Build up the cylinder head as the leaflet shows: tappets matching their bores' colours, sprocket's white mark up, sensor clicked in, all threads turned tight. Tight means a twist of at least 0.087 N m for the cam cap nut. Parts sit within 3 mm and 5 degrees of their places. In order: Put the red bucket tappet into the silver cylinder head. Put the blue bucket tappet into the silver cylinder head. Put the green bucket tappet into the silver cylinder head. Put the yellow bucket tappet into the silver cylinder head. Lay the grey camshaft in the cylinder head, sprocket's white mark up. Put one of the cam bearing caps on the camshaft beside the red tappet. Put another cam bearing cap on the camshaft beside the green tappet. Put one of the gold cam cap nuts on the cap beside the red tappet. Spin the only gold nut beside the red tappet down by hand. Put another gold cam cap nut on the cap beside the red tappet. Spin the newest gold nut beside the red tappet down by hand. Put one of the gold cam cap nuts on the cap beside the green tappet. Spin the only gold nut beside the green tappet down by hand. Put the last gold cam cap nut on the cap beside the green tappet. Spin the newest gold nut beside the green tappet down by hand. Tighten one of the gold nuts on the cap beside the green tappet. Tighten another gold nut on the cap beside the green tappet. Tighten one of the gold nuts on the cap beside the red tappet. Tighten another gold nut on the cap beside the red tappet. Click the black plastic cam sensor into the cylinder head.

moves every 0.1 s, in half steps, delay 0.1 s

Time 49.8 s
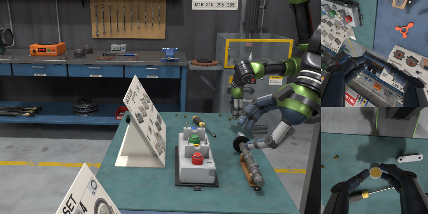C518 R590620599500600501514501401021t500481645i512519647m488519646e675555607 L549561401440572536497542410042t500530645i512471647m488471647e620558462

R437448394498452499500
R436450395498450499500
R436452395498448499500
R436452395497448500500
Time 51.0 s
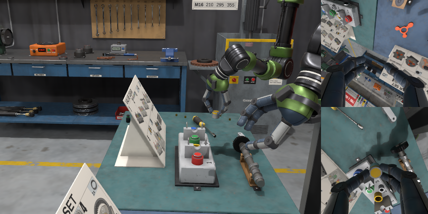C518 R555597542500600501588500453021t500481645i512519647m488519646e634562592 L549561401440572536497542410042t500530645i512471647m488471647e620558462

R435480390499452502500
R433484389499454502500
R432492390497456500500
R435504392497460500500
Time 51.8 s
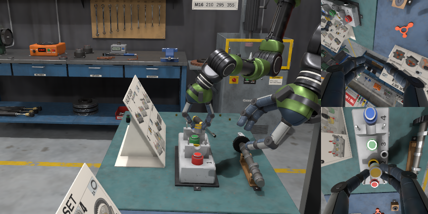C518 R534600505501600501600499502021t500481645i512519647m488519646e611554568 L548562401440572536497542410042t500530645i512471647m488471647e620558462

R500548497
R502524504
hold
R502500504499500502500
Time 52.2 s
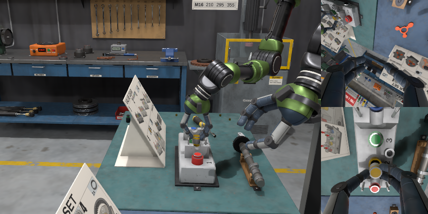C518 R533608503501600500600499506021t500481645i512519647m488519646e610553567 L549561401440572536497542410042t500530645i512471647m488471647e620558462

hold
hold
R502500501
R503504502
R503508502
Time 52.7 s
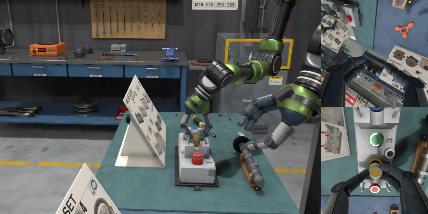C518 R533608504500600500600500507021t500481645i512519647m488519646e611553567 L549561401440572536497542410042t500530645i512471647m488471647e620558462

R503510502
R502512501
R502512501
R502512501
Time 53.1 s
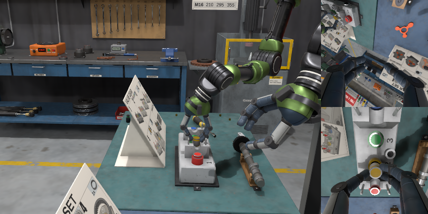C518 R533610504500600500600500506021t500481645i512519647m488519646e611553567 L549561401440572536497542410042t500530645i512471647m488471647e620558462

R503512502
R503512502
R503512502
R502512501
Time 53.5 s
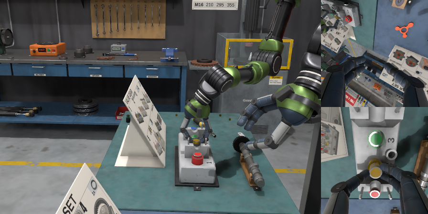C518 R533612504500600500600500506021t500481645i512519647m488519646e611553567 L549561401440572536497542410042t500530645i512471647m488471647e620558462

R502512501
R502510501
R500506503
hold
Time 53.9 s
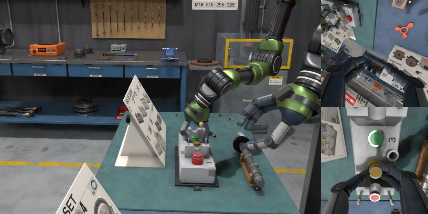C518 R533615503500600500600500506021t500482645i512519647m488519646e610553567 L549561401440572536497542410042t500530645i512471647m488471647e620558462

hold
Ri500486495m500487495
hold
R502498501
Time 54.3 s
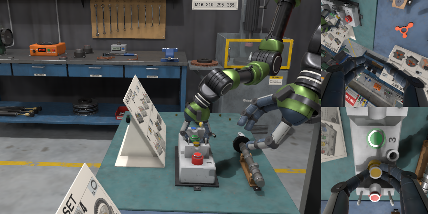C518 R533615503500600500600500506021t500482645i512519646m488519646e610553567 L549561401440572536497542410042t500530645i512471647m488471647e620558462

hold
hold
hold
Rt500512496i500489496m500489496
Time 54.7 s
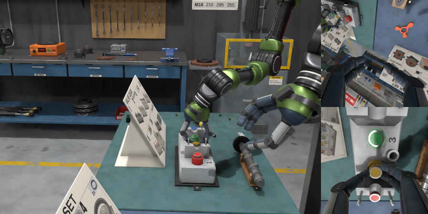C518 R533615503500600500600500506021t500481645i512519646m488519646e610553567 L548561401440572536497542410042t500530645i512471647m488471647e620558462

Rt500505499i500495499m500495499
Rt500499500i500501500m500501500
Rt500498500i500502500m500502500
Rt500497500i500503500m500503500
Rt500497500i500504500m500504500
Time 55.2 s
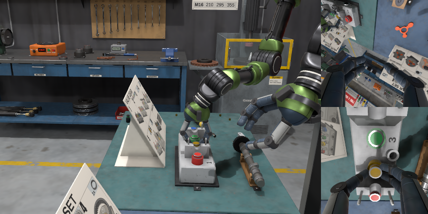C518 R533614503500600500600500506024t500479645i512521647m488521647e610553567 L549561401440572536497542410042t500530645i512471647m488471647e620558462

Rt500489500i500511500m500510500
Rt500489500i500513500m500511500
Ri500509500
Rt500495500i500504500
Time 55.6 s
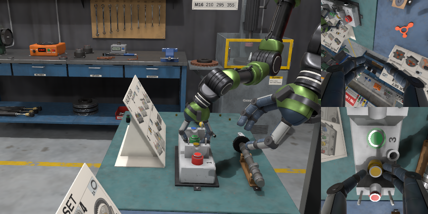C518 R533614503500600500600500506041t500471645i512529647m488529647e610553567 L549561401440572536497542410042t500530645i512471647m488471647e620558462

hold
hold
hold
R513486502499500502500
R530472500499500504500
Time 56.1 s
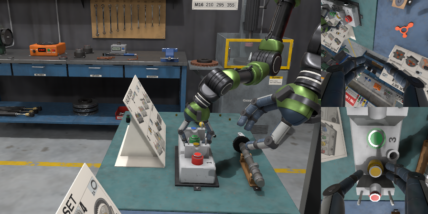C518 R533614503500600500600500506050t500466645i512533647m488533647e610553567 L549561401440572536497542410042t500530645i512471647m488471647e620558462

R567470497499502514500
R600480492499504524500
R629496491498506536500
R638504488499506542500
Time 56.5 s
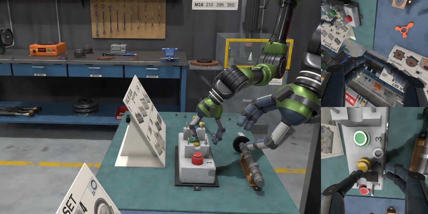C518 R544610502490600499599510505050t500466645i512533647m488533647e618557571 L548562401440572536497543410042t500530645i512471647m488471647e620558462

R641512487500506547500
R638516488500506550500
R638520488500508550500
R637524487499508549500
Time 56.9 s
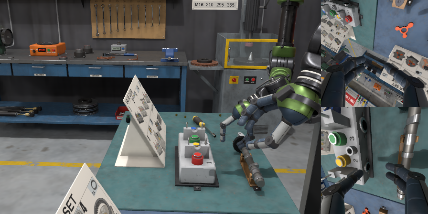C518 R568612500463593500593537501050t500466645i512533647m488533647e633561581 L549561401440572536497542410042t500530645i512471647m488471647e620558462

R629528486500506544500
R618536488500504537500
R579546491501504526500
R532554497501504516500
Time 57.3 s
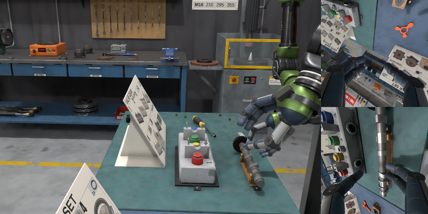C518 R589617498440580501580560498050t500466645i512533647m488533647e638561581 L549561401440572536497542410042t500530645i512471647m488471647e620558462

R502542501501502508500
hold
R499506502
hold
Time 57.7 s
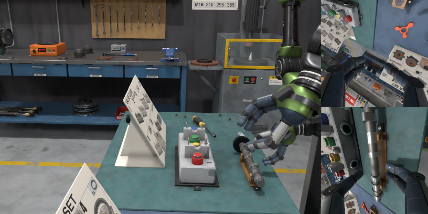C518 R591624498435576502576565497050t500466645i512533647m488533647e639560576 L549562401440572536497542410042t500530645i512471647m488471647e620558462

hold
hold
hold
R486516502t500505500i500495500m500495500
R473532503
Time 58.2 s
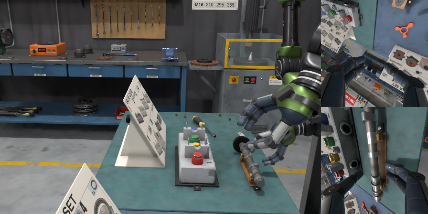C518 R591624498436576502576564497050t500466645i512533647m488533647e639560576 L549561401440572536497542410042t500530645i512471647m488471647e620558462

R465542504t500505500i500495500m500495500
R469538502t500505500i500495500m500495500
R480524503t500505500i500495500m500495500
Rt500505500i500495500m500495500
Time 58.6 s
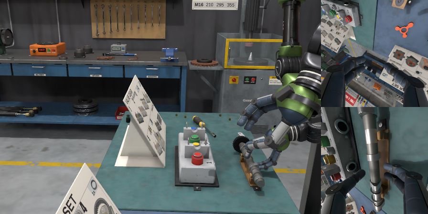C518 R585630498436576503576565497040t500471645i512528647m488528647e638559573 L549561401440572536497542410042t500530645i512471647m488471647e620558462

Rt500505500i500495500m500495500
Rt500505500i500495500m500495500
Rt500505500i500495500m500495500
Rt500505500i500495500m500495500
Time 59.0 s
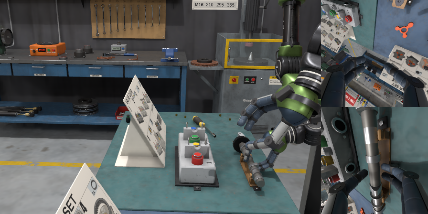C518 R584631498436576502576564497028t500477645i512522647m488522647e638559572 L549561401440572536497542410042t500530645i512471647m488471647e620558462

Rt500505500i500495500m500495500
Rt500499500i500498500m500495500
R502500501t500509497i500493498m500493498
Rt500518492i500486495m500487495
Rt500526487i500480491m500481491
Ri500481492m500482492
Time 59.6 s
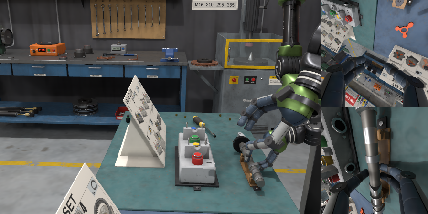C518 R584631498436576502576564497020t500481645i512518647m488518647e638559572 L549561401440572536497542410042t500530645i512471647m488471647e620558462

Ri500480492m500481492
Rt500523489
Rm500480492
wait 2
R502498501499500484500
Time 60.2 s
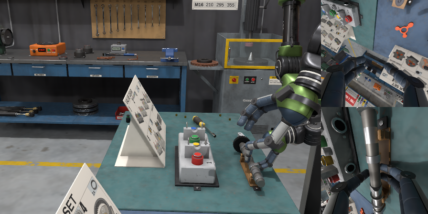C518 R584631498436576502576564497018t500482644i512518647m488518646e638559572 L549561401440572536497542410042t500530645i512471647m488471647e620558462

R499496502498500469500
R496494502497500450500
R496494502497500443500
R494494501497500433500
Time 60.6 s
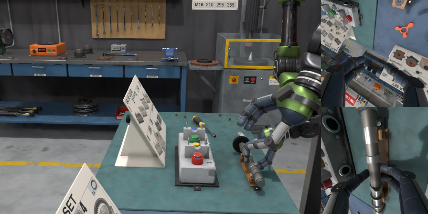C518 R584631498452588502588548497018t500482644i512518647m488518646e637560576 L548561401440572536497542410042t500530645i512471647m488471647e620558462

R494496501496500428500
R493496502495500422500
R492496501495500422500
R492498501495500419500
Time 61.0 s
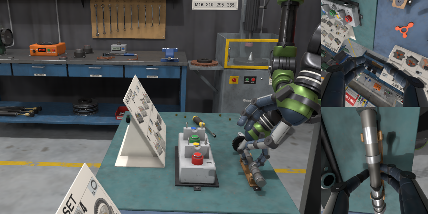C518 R583631498494600501600506496018t500482644i512518647m488518647e633560577 L549561401440572536497542410042t500530645i512471647m488471647e620558462

R492500501495500419500
R492500501495500419500
R494502501495500422500t500522491i500479491m500479491
R494502501496500428500
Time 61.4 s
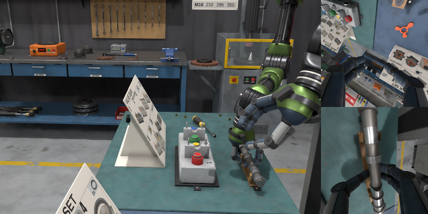C518 R582632498541591499591459497018t500483644i512518647m488518647e623557571 L549561401440572536497542410042t500530645i512471647m488471647e620558462

R494502501496500435500
R496502502497500443500
R496502502497500453500
R499500502498502469500
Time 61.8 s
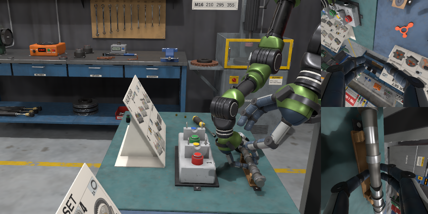C518 R582632498573568498568427498018t500483644i512518647m488518647e608550560 L549561401440572536497542410042t500530645i512471647m488471647e620558462

hold
hold
hold
hold
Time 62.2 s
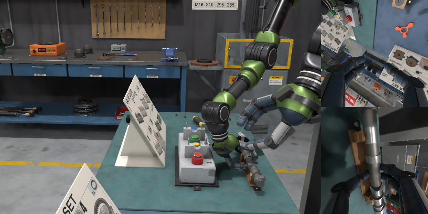C518 R582632498580560497560420498018t500483644i512518647m488518647e601544555 L549561401440572536497542410042t500530645i512471647m488471647e620558462

Rt500517494i500484494m500484494 L495484531497508498500t500502500i500498500m500498500
Rt500506498i500494498m500494498 L485470561496516495500
Rt500499500i500501500m500501500 L477456592494524491500i500498500
R500496503t500498500i500502500m500502500 L475450608493530490500
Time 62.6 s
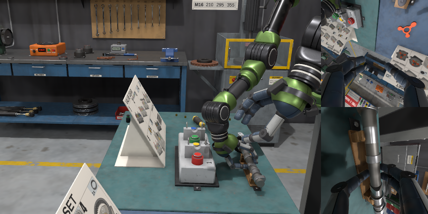C518 R582632498580561497561420497020t500482644i512518647m488519647e601544556 L547559407443573538493541409045t500532645i512470647m488470647e619558463

R488484506t500497500i500503500m500503500 L473448617490536487500
R478472513499500504500t500496500i500504500m500504500 L475450618487540488500
R474462528500500513500t500487501i500512500m500512500 L480458622484544491500
R487460545502498524500t500479501i500520500m500519500 L488470628482546494500
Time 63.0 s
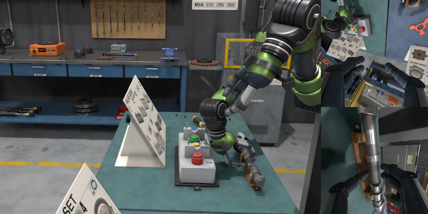C518 R579629499579562497562421498028t500478645i512522647m488522647e601544556 L542550427458580543476536410046t500532645i512469647m488470647e614558465

R502458561501498538500t500473501i500525500m500525500 L501490630479546495500
R515456573502500548500t500473500i500526499m500526499 L514510629478548493500
R524458582502500558500t500482499m500519499 L528534617481550489500
R527460587502500564500t500491499 L538554607485552484500
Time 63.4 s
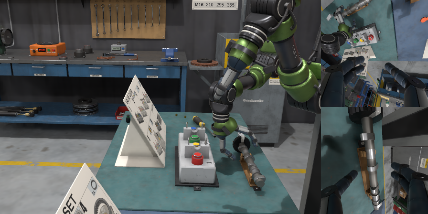C518 R578622509562579497578438497084t500448646i512549647m488549647e614555570 L542550449474587541453526416046t500532645i512469647m488470647e614559472

R529464591505500568500t500497500 L545572590483552485500
R528468593505500568500 L552586578481552489500
R528476593505500564500 L558592570478552493500
R528486590503500557500 L560594567477552498500
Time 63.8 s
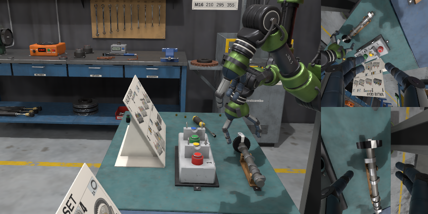C518 R582616525526597499597474496096t500443646i512555646m488556646e635562591 L550563465494593537430523432046t500532645i512469647m488470647e624562482

R523502577504498542500 L561596565477552501500
R517516557501498528500 L562596564478550503500
R509518532 L562598561479550505500
L562598561481548506500
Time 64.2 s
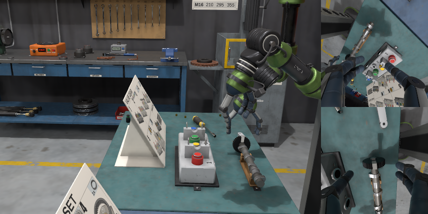C518 R585617537501600500600499496096t500443646i512555646m488556646e647561609 L561580476504597523412514454046t500532645i512469647m488469647e646562490

L560598560482546507500
L562598561481544509500
R502500501 L563598559483542510500
R502500501 L563598559486538509500
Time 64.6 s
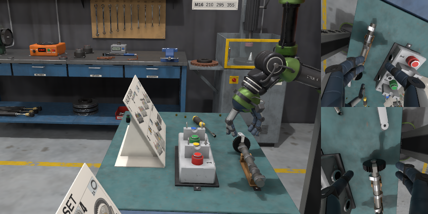C518 R585618538501600500600499496096t500443646i512555646m488556646e648561611 L571597486505599510402507479046t500532645i512469647m488469647e668556489

L558596556488534509500
L550592550491530508500
L539582539492522507500
L528570526496514505500
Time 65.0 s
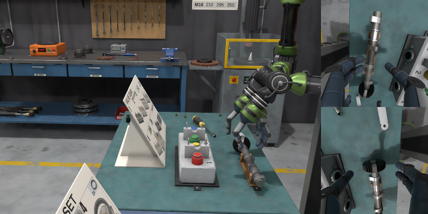C518 R585618538501600500600499496096t500443646i512555646m488556646e648561611 L581614496501600501400501500046t500532645i512469647m488469647e681550477

L514544515
hold
L502504504
L502500501
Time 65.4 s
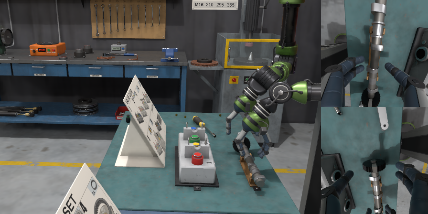C518 R585618538501600500600499496096t500443646i512555646m488556646e648561611 L583621498500600500400500504046t500532645i512469647m488469647e681548471

hold
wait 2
R500500500 L498500499
hold
hold
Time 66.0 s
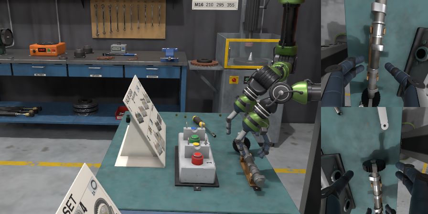C518 R585618538501600500600499496096t500443646i512555646m488556646e648561611 L583622498500600500400500504046t500532645i512469647m488469647e681548471

R500500500 L500500500
hold
hold
R500518500500500503500t500504500i500494500m500494500 L500514500500500503500t500495500i500505500m500505500
R502536501501500506500 L502528501499500504500
